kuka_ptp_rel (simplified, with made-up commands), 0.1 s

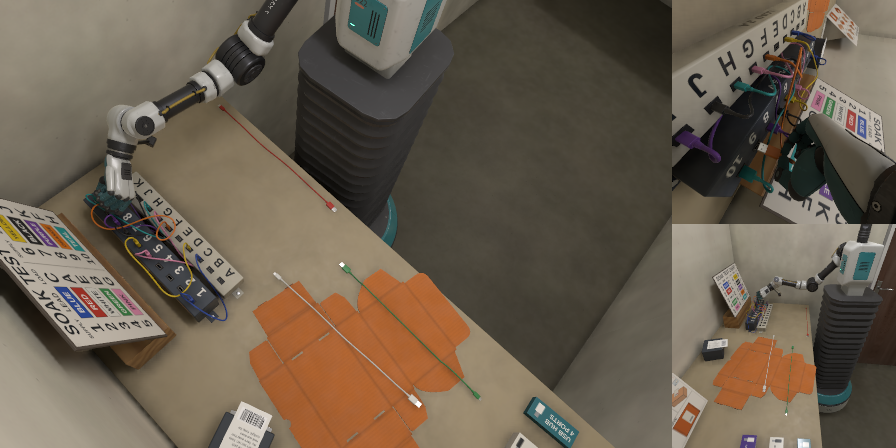R joints 30 14 68 48 -47 -116, 674 -304 936, 80 -28 -53, 27 96 -11, 0, tips 18 38 106, 19 52 108, 7 45 65, -10 42 58, -22 41 53. Torso joints 458. Base. Camera 799 367 2041, -38 -16 -91, -60 79 11

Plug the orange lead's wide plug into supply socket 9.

PTP_REL {A1 0.03, A2 -0.04, A3 -0.22, A4 0.09, A5 0.13, A6 -0.19}
